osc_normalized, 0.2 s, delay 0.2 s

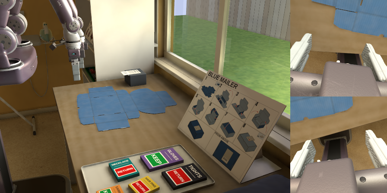R 329 -118 237, 0 0 -100, 0 -100 0, 94. L 362 198 195, 0 0 -100, 0 -100 0, 94. Base. Camera 321 -1429 667, 23 89 -39, 97 -25 -1

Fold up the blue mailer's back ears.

[0.122, -0.008, -0.041, 0.000, 0.000, 0.000, -1.00, 0.103, -0.010, -0.023, 0.000, 0.000, 0.000, -1.00, 0.000, 0.000, 0.000]
